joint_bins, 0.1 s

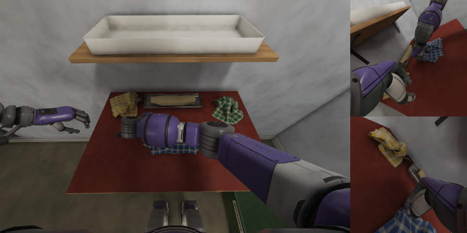R joints 59 -8 -87 71 5 -90 72, 425 124 16, 6 -29 -95, 100 9 3, 0, tips 12 35 124, 18 49 125, 4 50 125, -12 47 122. L joints 63 97 -79 104 135 -39 -75, 340 388 149, 6 -8 -99, -62 78 -11, 25, tips 15 -27 124, 21 -66 125, 4 -67 125, -13 -67 122. Torso joints 523. Base. Head 0 54. Camera 96 0 569, 58 0 -81, 0 -100 0

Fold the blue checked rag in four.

128 131 129 134 128 125 128 1 128 128 128 128 128 128 128 128 128 128 128 128 127 127 129 129 126 129 133 65 128 128 128 128 128 128 128 128 128 128 128 128 128 128 128 128 128 128
